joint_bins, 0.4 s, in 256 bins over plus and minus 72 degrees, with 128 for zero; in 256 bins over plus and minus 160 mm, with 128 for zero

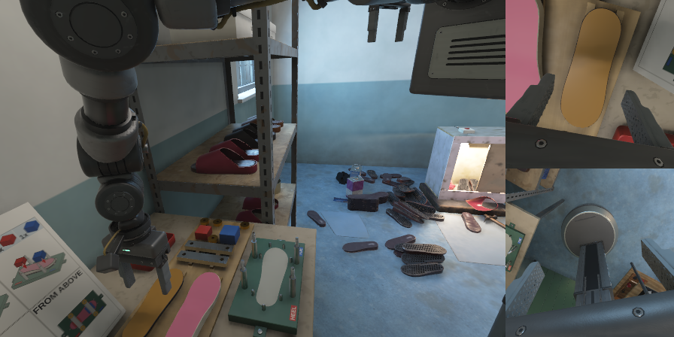R joints 154 7 -129 125 -32 39 -154, 377 -88 537, 0 0 -100, 0 -100 0, 110. L joints 70 77 -124 79 -37 4 -126, 315 656 84, 0 0 -100, 68 73 0, 76. Torso joints 942. Base. Camera -137 632 488, 82 -43 -38, -48 -87 -6

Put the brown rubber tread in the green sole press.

128 128 128 128 128 128 128 255 112 120 134 117 137 131 129 176 128 128 128 128
